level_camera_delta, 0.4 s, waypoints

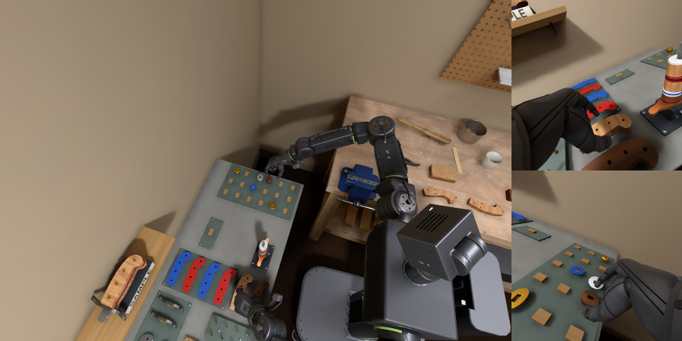R 66 1078 618, -18 91 -38, -94 -4 35, 23, tips 12 15 104, 12 64 105, 6 36 62, -8 34 56, -18 33 49. L -35 1039 128, 10 92 39, 93 5 -37, 24, tips 13 -14 104, 13 -64 106, 6 -36 62, -8 -34 55, -18 -33 50. Base. Camera 1122, -1 86 51, 100 1 0

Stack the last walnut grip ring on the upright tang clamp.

R489529502500500500501t500500500m500501499l500500499 L500500500t500500500i500500500m500500500r500500499l500500500 B500500500
